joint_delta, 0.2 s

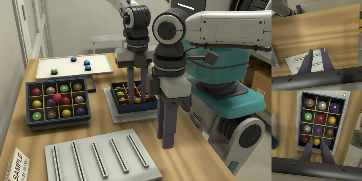R joints 100 1 -104 100 98 -75 15, 343 65 48, 0 0 -100, -99 15 0, 26. L joints 113 73 -113 118 -85 86 -145, 385 339 87, 0 0 -100, 16 99 0, 28. Torso joints 365. Base. Camera 647 807 475, -33 -83 -45, -93 37 0

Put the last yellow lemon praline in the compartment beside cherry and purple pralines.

R501501501499501499498511 B500500500
